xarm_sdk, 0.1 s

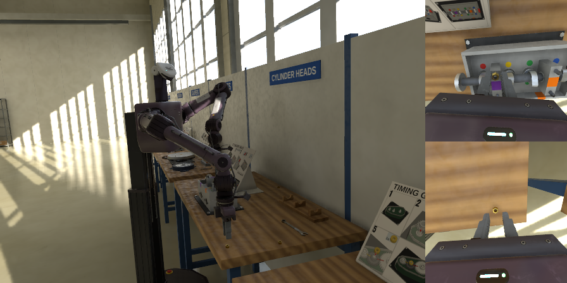R 499 -490 57, 1 0 -100, 46 -89 1, 25. L 327 80 151, 0 1 -100, 35 -94 -1, 20. Base. Camera 757 -1594 579, -26 96 -13, 97 25 -6
right.set_servo_cartesian([499.0, -490.0, 57.4, 179.7, -0.2, 27.4])
right.set_gripper_position(197)
left.set_servo_cartesian([327.1, 80.3, 151.5, -179.7, -0.4, 20.3])
left.set_gripper_position(155)
base.move(0.0, 0.0, 0.0)

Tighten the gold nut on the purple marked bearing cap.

left.set_servo_cartesian([326.6, 80.5, 151.1, -179.6, -0.4, 41.3])
